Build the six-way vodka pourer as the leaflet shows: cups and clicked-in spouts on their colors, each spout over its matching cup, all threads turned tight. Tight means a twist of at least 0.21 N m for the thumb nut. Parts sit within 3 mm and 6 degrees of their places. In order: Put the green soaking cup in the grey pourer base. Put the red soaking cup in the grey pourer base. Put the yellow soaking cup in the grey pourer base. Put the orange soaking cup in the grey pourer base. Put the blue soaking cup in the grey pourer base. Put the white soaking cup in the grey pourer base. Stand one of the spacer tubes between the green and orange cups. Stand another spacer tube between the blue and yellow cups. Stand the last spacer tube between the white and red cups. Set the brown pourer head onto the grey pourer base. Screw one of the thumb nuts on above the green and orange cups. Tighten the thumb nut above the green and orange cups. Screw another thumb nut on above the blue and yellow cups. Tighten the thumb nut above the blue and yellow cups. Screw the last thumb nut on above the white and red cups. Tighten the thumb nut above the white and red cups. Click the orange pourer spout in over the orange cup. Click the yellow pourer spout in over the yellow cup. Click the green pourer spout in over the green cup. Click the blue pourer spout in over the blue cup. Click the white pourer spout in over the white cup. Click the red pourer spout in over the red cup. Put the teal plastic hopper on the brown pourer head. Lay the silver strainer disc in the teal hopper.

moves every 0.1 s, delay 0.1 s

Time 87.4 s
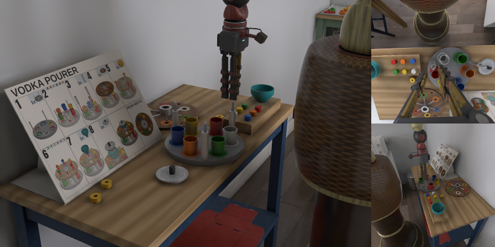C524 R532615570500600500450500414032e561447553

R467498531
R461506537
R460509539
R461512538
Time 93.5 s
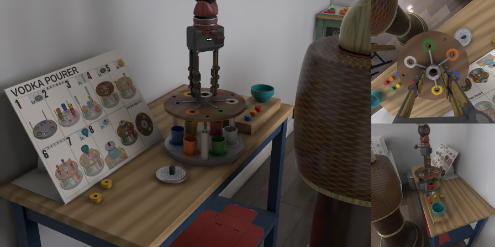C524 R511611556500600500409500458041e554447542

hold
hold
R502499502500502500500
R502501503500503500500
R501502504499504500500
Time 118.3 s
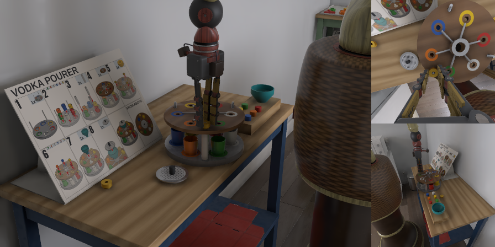C524 R511622532500600500578500563025e545454529

R501499501500563500500
R501499500500563500500
R501499500501562500500
R501499500500562500500
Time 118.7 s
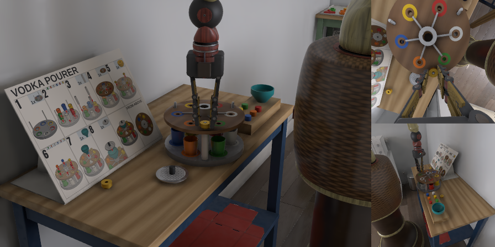C524 R511622532500600500598500478025e545454529

R501499500500563500500
R501498500500563500500
R502498500500563500500
R502498500500563501500
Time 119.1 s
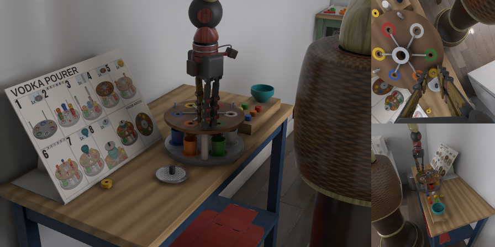C524 R511622532500600500545500411025e544454529

R502499500500563501500
R501499500500563500500
R501499500500563500500
R501499500500562500500
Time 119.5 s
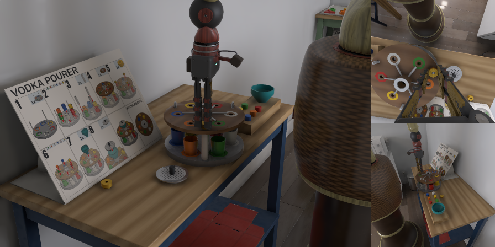C524 R511622532500600500448500415025e544454529

R501498500500562500500
R501499500500563500500
R501499500501563500500
R501499500501563500500
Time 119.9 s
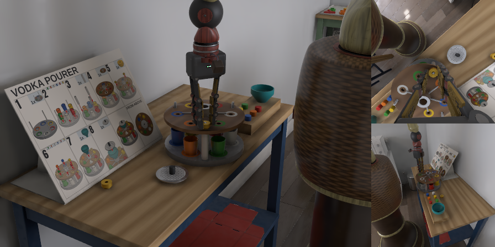C524 R511622532500600500401500487025e544454529

R501499500500563500500
R501499500500563501500
R501499500500562500510
R501498500501562500508
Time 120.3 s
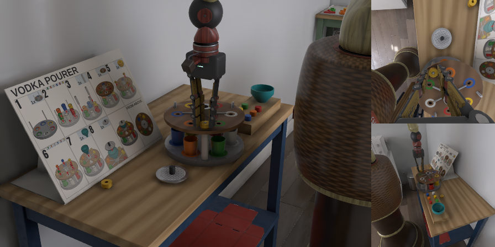C524 R511622532500600500421500561025e544454529

R501498500501559500500
R501498500500539501500
R501499500500513501500
R502499501500479500500
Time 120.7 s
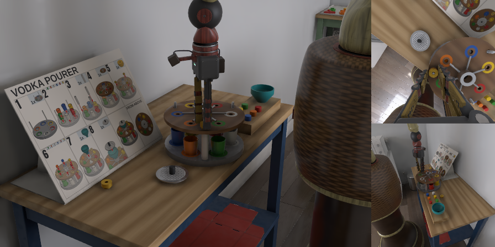C524 R511622532500600500484500599033e544454529

R502499501500453500500
R501498501499440500500
R502498501499437500500
R501498501500437500500
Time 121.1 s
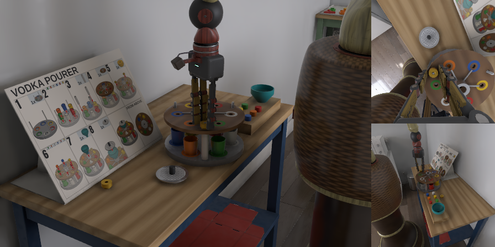C524 R511622532500600500429500571034e544454529

R502499501500437500500
R501499500500437500500
R502498501499437500500
R501498501499437500500
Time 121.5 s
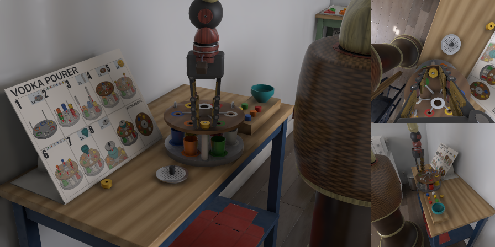C524 R511622532500600500400500500034e544454529

R501498501499437500500
R501499501500437500500
R501499501500437500500
R501499500500437500500
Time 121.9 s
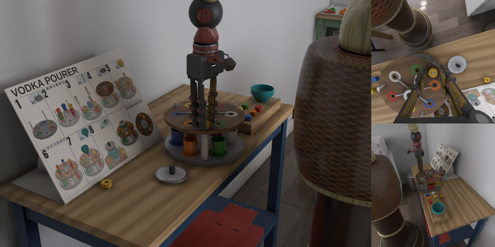C524 R511622532500600500438500422034e544454529

R501498500499437500500
R501498500499437500500
R501498501499438500500
R501499501500437501500
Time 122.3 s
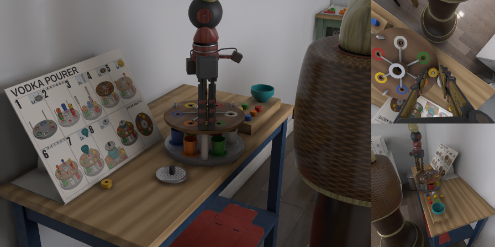C524 R511622532500600500533500406034e544454529

R501499501500437501500
R502499500500437500500
R501498500500437500500
R501498500499437500500
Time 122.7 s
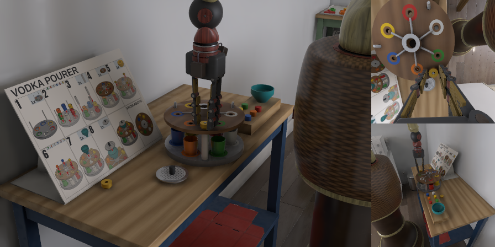C524 R511622532500600500590500457034e544454529

R501498500499437500500
R502499500500437500500
R502499500500437500489
R502498500499438500500
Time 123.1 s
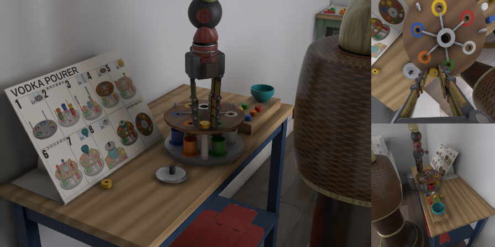C524 R511622532500600500590500544034e544454529

R501498501499442500500
R501498501500462501500
R501499500500484501500
R502499500
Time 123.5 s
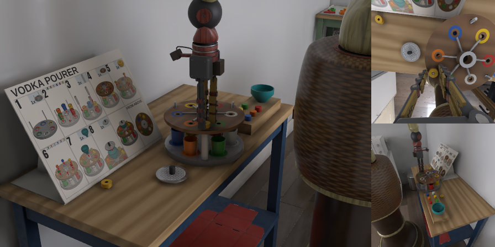C524 R511622532500600500533500594028e544454529

hold
hold
R501498500500501500496
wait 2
R501498500500525500500
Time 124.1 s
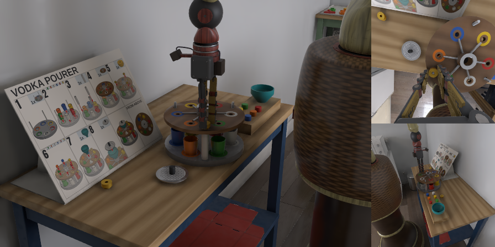C524 R511622532500600500533500594025e544454529

R501498500500549500500
R501498500500562500500
R501498501500563500500
R501498501500564500500
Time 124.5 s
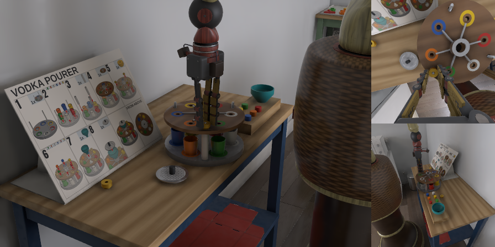C524 R511622532500600500577500564025e544454529

R501499501500563500500
R501499501500563500500
R501499501500563500500
R501498500501563500500
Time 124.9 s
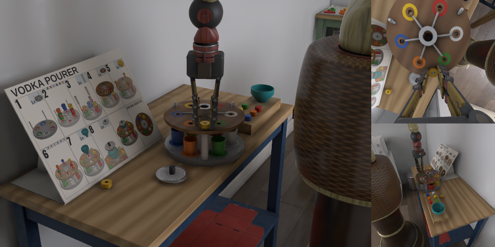C524 R511622532500600500598500479025e544454529

R501498500501562500500
R501498500500562500500
R502498501500563500500
R502498500500563500500
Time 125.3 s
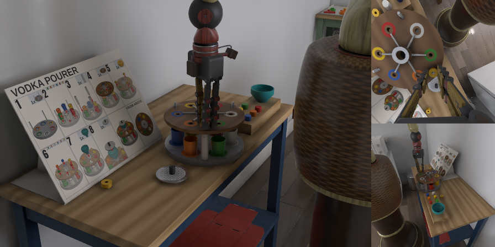C524 R511622532500600500535500406025e544454529

R502498500500563500500
R502498500500563501500
R502499500501563500500
R502499500500563500500
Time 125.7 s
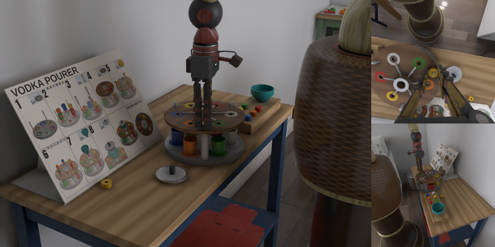C524 R511622532500600500448500414025e544454529

R501499500500563500500
R501498500500562500500
R501498500500562500500
R501498500500563500500
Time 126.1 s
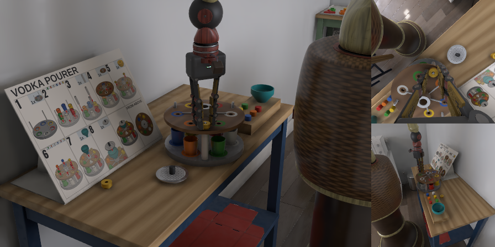C524 R511622532500600500401500486025e544454529

R501498500501563500500
R501499500501563500500
R501499500500563500510
R501499500500563501508
